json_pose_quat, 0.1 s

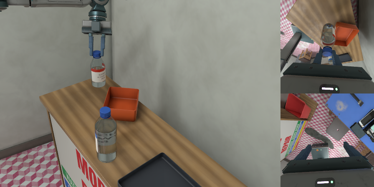R 725 -239 219, 0 0 -100, 0 -100 0, 110. L 394 778 223, 12 -48 -87, 97 24 0, 31. Camera 741 -41 667, -16 80 -58, 97 23 5
{"right": {"position": [0.725, -0.239, 0.219], "rotation": [0.001, 1.000, 0.000, 0.000], "gripper": 0.110}, "left": {"position": [0.394, 0.778, 0.223], "rotation": [0.201, 0.597, 0.760, -0.160], "gripper": 0.031}}

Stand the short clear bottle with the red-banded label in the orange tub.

{"right": {"position": [0.725, -0.238, 0.219]}, "left": {"position": [0.453, 0.774, 0.231], "rotation": [0.216, 0.525, 0.811, -0.140], "gripper": 0.000}}
